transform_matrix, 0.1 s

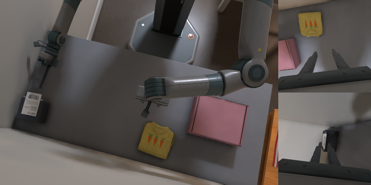R 678 -561 85, 98 -11 -15, -15 1 -99, 22. L 635 10 204, 3 0 -100, 0 -100 0, 60. Base. Camera 792 -3 1245, -18 -5 -98, -25 97 0
right matrix: -0.110 -0.149 0.983 0.678 -0.994 0.014 -0.109 -0.561 0.002 -0.989 -0.149 0.085; gripper: 0.022
left matrix: 0.999 0.004 0.033 0.635 0.004 -1.000 0.005 0.010 0.033 -0.004 -0.999 0.204; gripper: 0.060
base: 0.000 0.000 0.000

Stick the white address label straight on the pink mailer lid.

right matrix: -0.109 -0.073 0.991 0.693 -0.994 0.014 -0.109 -0.565 -0.006 -0.997 -0.074 0.079
left matrix: 0.999 0.004 0.033 0.634 0.004 -1.000 0.004 0.010 0.033 -0.003 -0.999 0.204
